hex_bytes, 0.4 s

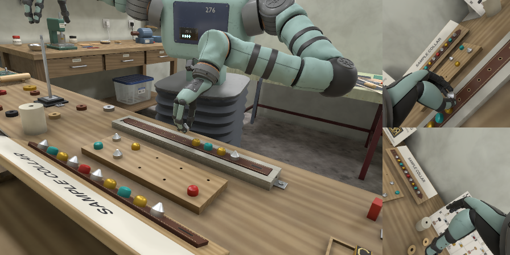R -345 23 702, 0 100 0, -34 0 -94, 81, tips 13 -10 103, 18 89 104, 3 90 105. L -1 238 577, 0 100 0, 57 0 82, 13, tips 12 -26 105, 21 -51 106, 5 -51 105. Camera 299, 2 39 92, 100 -6 0

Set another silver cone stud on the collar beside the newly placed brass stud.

802804801800800800000800800800800800800800800800801806829800800800FFF800800800800800800800800800
